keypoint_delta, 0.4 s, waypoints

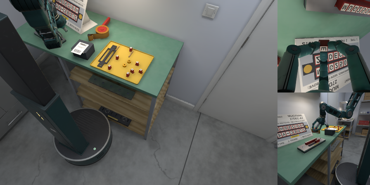R -531 831 1156, -10 78 62, -60 -54 59, 14, tips 0 -17 152, 15 9 153, -9 5 150. Base. Camera 1836, 4 82 56, 100 -5 0

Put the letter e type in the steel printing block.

R404485529485521449487549414t500505498i494496497m501500500 B501500500
